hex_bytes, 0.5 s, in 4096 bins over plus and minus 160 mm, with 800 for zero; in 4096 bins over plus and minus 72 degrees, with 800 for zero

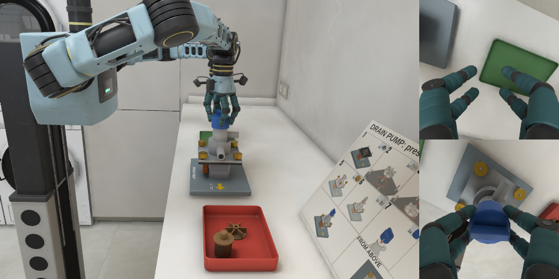R 43 261 923, 0 100 0, 56 0 -83, 34, tips 20 -24 129, 19 26 130, -19 27 130, -19 -26 130. L 34 301 1159, 0 100 -1, -38 1 92, 33, tips 18 24 131, 19 -24 131, -19 -23 131, -19 24 131. Base. Camera 463, 1 34 94, 100 -4 0

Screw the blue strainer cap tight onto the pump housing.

8008008008007F9846D2F7F87F380180D80C81380D8058068007F380D800800800800800800B4B800800800800800800800800800800800800800800800
